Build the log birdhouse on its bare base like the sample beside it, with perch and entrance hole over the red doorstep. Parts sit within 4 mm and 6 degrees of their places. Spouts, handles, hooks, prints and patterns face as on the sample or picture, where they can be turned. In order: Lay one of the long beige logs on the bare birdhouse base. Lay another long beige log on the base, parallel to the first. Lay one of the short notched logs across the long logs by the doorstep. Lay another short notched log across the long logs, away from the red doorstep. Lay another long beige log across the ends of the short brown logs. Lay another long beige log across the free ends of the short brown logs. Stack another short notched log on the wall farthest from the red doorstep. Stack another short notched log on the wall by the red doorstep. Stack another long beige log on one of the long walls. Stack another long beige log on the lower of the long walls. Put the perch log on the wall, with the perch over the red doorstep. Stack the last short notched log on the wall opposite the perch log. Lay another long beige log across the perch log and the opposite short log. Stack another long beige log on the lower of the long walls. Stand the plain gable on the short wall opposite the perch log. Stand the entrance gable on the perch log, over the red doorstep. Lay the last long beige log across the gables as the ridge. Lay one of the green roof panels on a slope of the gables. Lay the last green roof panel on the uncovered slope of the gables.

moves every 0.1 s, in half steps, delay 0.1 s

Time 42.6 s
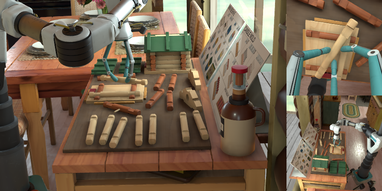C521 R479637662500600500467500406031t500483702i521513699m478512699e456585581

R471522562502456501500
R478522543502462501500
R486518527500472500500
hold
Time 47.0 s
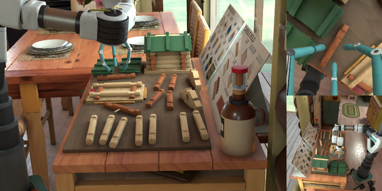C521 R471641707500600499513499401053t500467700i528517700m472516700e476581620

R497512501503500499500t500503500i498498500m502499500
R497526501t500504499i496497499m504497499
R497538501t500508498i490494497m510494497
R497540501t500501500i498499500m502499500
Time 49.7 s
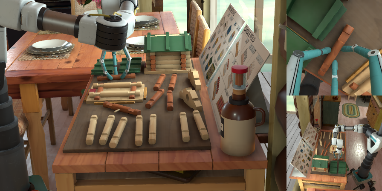C521 R471650707500600500513500401031t500484701i521514700m479514700e475586618

Rt500510497i499493499m501492499
R497500501
hold
Rt500508498i500498499m500499499
Rt500509498m501498499
Rt500510497i500496499
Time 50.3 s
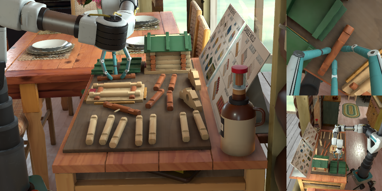C521 R471650707500600500513500401031t500485701i521514699m478514700e475586618

Rt500510497i500494500m501495499
Ri500492500m502493499
R497492501t500510497i499491500m502491499
R497480501
R497460501500504500500
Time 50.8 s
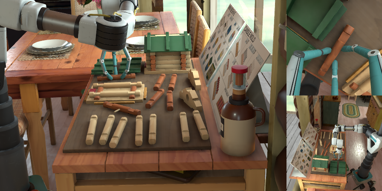C521 R471650706500600500513500401031t500485701i522514700m479514699e475585618

R498440499500510500500
R496434495500520500500
R495438490500532500500
R492454483500542500500
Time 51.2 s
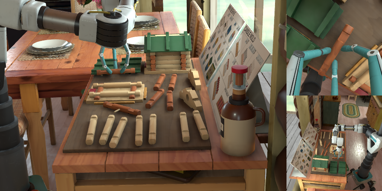C521 R471641706500600500506500400031t500485701i522513700m479513700e476581618

R490472475500548500500
R486488465498550499500
R486496458498550499500
R483498452500550500500
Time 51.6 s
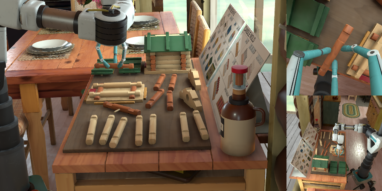C521 R470637701500600500479500402031t500485701i522513700m479513700e475581614

R482498446500550500500
R479496442500550500500
R480496441499550502500
R480498441499550502500
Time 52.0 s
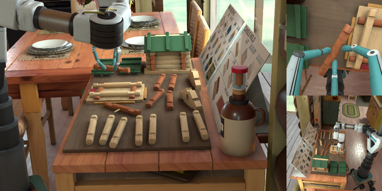C521 R467637692500600500452501412031t500485701i522513700m479513700e471581604

R480498441499550502500
R480498441500550500500
R480498441498550499500
R479498440498550499500
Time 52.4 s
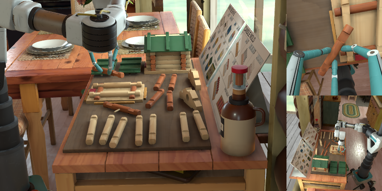C521 R464637682500600501429500430031t500485701i522513700m479513700e466580594

R479498440499550502500
R479498442500550500500
R481498443500550500500
R481498448500550500500e455480437
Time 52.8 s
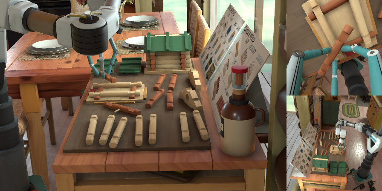C521 R461637672500600500412500453031t500485701i522513700m479513700e460579584

R483498452499548502500
R487500461499550502500
R487506468500550500500
R490510478500546500500
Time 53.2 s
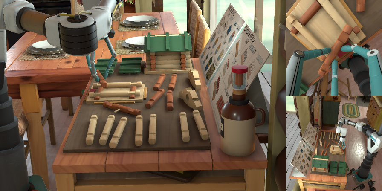C521 R459637664500600500402500480031t500485701i522513700m479513700e454576576

R493512484500540500500
R494508491498530499500
hold
R496502500
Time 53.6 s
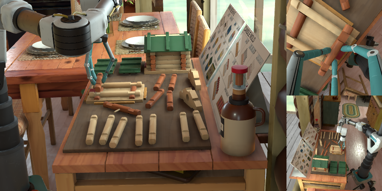C521 R458639661500600500400500501031t500485701i522513700m479513700e452576574

R497500501500502500500
hold
hold
R498504503500502500500
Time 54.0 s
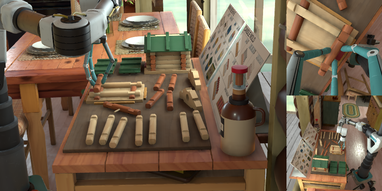C521 R458639661500600500400500503031t500485701i522513700m479513700e452576574

R497512505497502501500
R497518505
R496518502498502499500
R496516502
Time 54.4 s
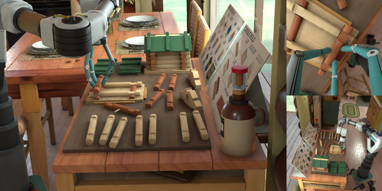C521 R458642662500600499400500504031t500485701i522513700m479513700e453577574

R497512501
R497508501
hold
hold
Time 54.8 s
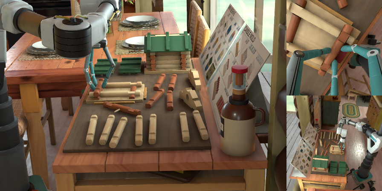C521 R458644661500600499400500505031t500485701i522513700m479513700e452578574

hold
Rt500506499i500499499m500499500
R496500502t500502500i500499500
R496498502t500499500i501500500m499500500
R496496502m499500500
R496484502t500498499i502500500m498500500
R501470503t500498499i503501500m497501500
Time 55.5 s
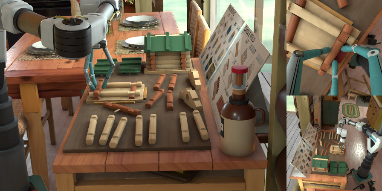C521 R458644661500600499400500505033t500483702i522514700m479515700e452578574

R510452506t500494499i506503500m494502500
R525444513500502500500t500486499i509505500m490505500
R551448527500504500500t500486499m491504500
R576462538500508500500t500491499i504502499m495502500
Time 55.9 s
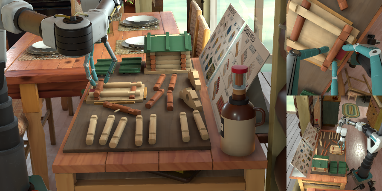C521 R461637663500600500400500505052t500472700i529518700m471518700e455576577

R601476549500510500500i500499499m499500499e541500551
R616488556500510500500i497498500m502498500e544504558
R626494559500510500500t500501500i497498500m503498500e546504566
R629500561501510498500m504498500e544508570
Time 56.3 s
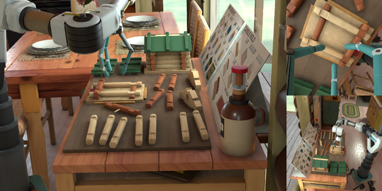C521 R477633671499600500401499511057t500467700i530517700m469518699e463577587

R629502561501512498500e543504574
R626508559501512498500
R616520556499512497500
R603530550499510497500
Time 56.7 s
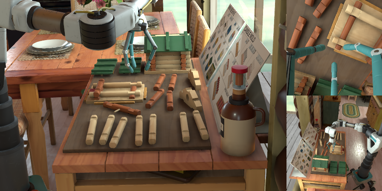C521 R499634680498600500401498517053t500468700i529517700m472517699e470578601

R577534539
R552530526502504497500
R527520514
hold
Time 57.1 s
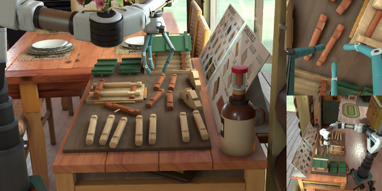C521 R512640686499600500402499521053t500468700i529517700m472517699e473580608

hold
R499498502
hold
hold
R497512501498500499500t500501500i499499500m501499500
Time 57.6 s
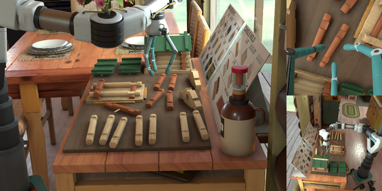C521 R513641687500600500402500521053t500468700i529517700m472517699e473580608

R498526499t500506499i493496499m506496499
R498538499t500502500i498499500m501499500
R498540499t500503499i496498499m503498499
R497534501t500499501i501501501m499501501
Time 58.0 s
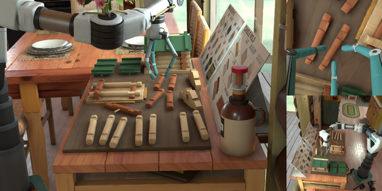C521 R513646687500600500402500521045t500471699i525514699m475515699e473582608

R497526501
R497514501
hold
hold
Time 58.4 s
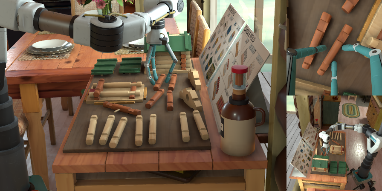C521 R513650687500600500402500521046t500471700i526515700m474515700e472583608

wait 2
Rt500503502i496497500m504497500
hold
Rt500504501
Rt500507500
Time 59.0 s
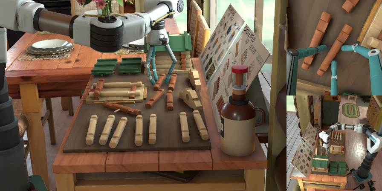C521 R513650687500600500402500521039t500473702i522513700m478513700e472583608

Rt500507500m501500500
Rt500507500
Rt500507499
Rt500509498
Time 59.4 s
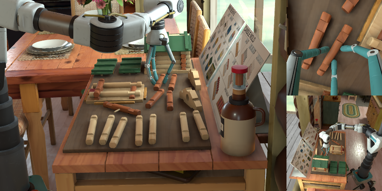C521 R513650687500600500402500521033t500481702i522512700m479513700e472583608

Rt500510497i499499499m500499500
Rt500510497m500497499
Rt500510497i498496498m500495499
Ri499494498m500492498
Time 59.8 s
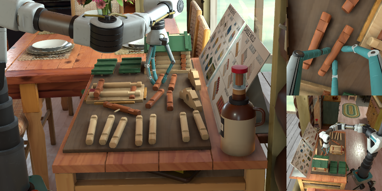C521 R513650687500600500402500521032t500485701i521515700m478515700e472583608

Ri499491499m502491499
Ri498491499m503491498
R497490501
R497478501
